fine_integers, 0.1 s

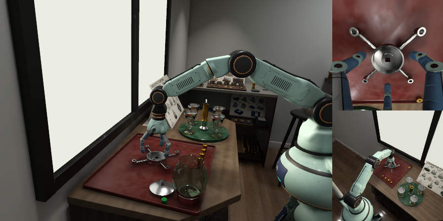R 637 111 60, 0 0 -100, 85 -53 1, 107, tips 0 -62 146, 53 31 147, -53 31 147. Base. Camera 352 1048 562, 25 -92 -31, -96 -27 4
63692,11091,5954,27421,15204,30,10720,0,-6152,14638,5341,3086,14701,-5334,3081,14655,0,0,0

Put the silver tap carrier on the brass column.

63752,11180,5255,27426,15176,142,10775,0,-6170,14635,5368,3111,14697,-5363,3108,14651,8,21,0
